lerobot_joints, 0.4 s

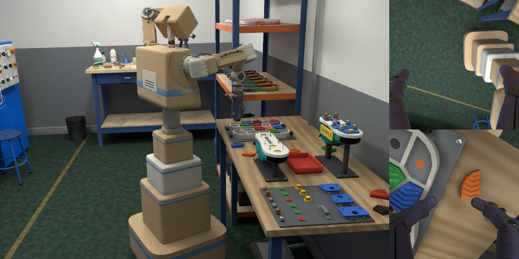R joints 103 3 -115 88 -66 12 88, 391 -96 67, 0 0 -100, 5 100 0, 49, tips 0 -33 146, 0 32 146. L joints -4 146 30 109 -82 58 -138, 286 374 384, 0 0 -100, 0 -100 0, 126, tips 0 75 146, 0 -74 147. Torso joints 488. Base. Camera -857 -1842 649, 46 84 -30, 87 -49 -2
{"right_j1.pos": 102.5, "right_j2.pos": 3.4, "right_j3.pos": -114.9, "right_j4.pos": 88.5, "right_j5.pos": -66.2, "right_j6.pos": 11.7, "right_j7.pos": 87.9, "right_grip.pos": 39, "right_thumb_x.pos": 0.0, "right_thumb_y.pos": -32.9, "right_thumb_z.pos": 145.7, "right_index_x.pos": 0.0, "right_index_y.pos": 32.3, "right_index_z.pos": 146.5, "left_j1.pos": -3.6, "left_j2.pos": 146.2, "left_j3.pos": 30.4, "left_j4.pos": 108.8, "left_j5.pos": -82.3, "left_j6.pos": 58.2, "left_j7.pos": -138.1, "left_grip.pos": 100, "left_thumb_x.pos": 0.0, "left_thumb_y.pos": 74.5, "left_thumb_z.pos": 146.0, "left_index_x.pos": 0.0, "left_index_y.pos": -74.0, "left_index_z.pos": 146.5, "t1.pos": 488.0, "forward.pos": 0.0, "left.pos": 0.0, "turn_left.pos": 0.0}

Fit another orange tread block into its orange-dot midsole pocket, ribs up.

{"right_j1.pos": 98.3, "right_j2.pos": -3.2, "right_j3.pos": -116.9, "right_j4.pos": 81.5, "right_j5.pos": -63.5, "right_j6.pos": 10.8, "right_j7.pos": 81.3, "right_grip.pos": 39, "right_thumb_x.pos": 0.0, "right_thumb_y.pos": -32.1, "right_thumb_z.pos": 145.9, "right_index_x.pos": 0.0, "right_index_y.pos": 32.8, "right_index_z.pos": 146.5, "left_j1.pos": -3.6, "left_j2.pos": 146.2, "left_j3.pos": 30.5, "left_j4.pos": 108.8, "left_j5.pos": -82.2, "left_j6.pos": 58.2, "left_j7.pos": -137.9, "left_grip.pos": 100, "left_thumb_x.pos": 0.0, "left_thumb_y.pos": 74.5, "left_thumb_z.pos": 146.0, "left_index_x.pos": 0.0, "left_index_y.pos": -74.0, "left_index_z.pos": 146.5, "t1.pos": 488.0, "forward.pos": 0.0, "left.pos": 0.0, "turn_left.pos": 0.0}
